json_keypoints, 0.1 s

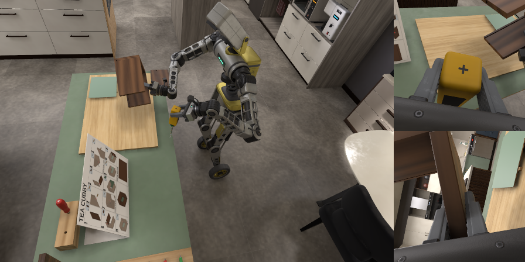R 596 -87 1035, 85 -52 4, -20 -39 -90, 16. L 484 320 1177, 73 -50 -47, -57 -82 0, 42. Base. Camera 709 1097 2019, -27 -58 -77, -95 30 11
{"right": {"points": [493.5, -24.0, 1030.2, 599.2, -80.0, 1051.0, 592.1, -93.8, 1018.7]}, "left": {"points": [396.7, 380.7, 1233.6, 466.0, 294.8, 1177.3, 501.4, 345.4, 1177.4]}, "base": [0.0, 0.0, 0.000]}

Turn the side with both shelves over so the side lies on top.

{"right": {"points": [490.0, -33.8, 1025.6, 594.9, -88.7, 1047.9, 591.2, -98.9, 1030.1]}, "left": {"points": [395.4, 380.8, 1234.7, 467.7, 298.9, 1178.7, 497.4, 341.4, 1178.8]}, "base": [0.1, 0.0, 0.000]}
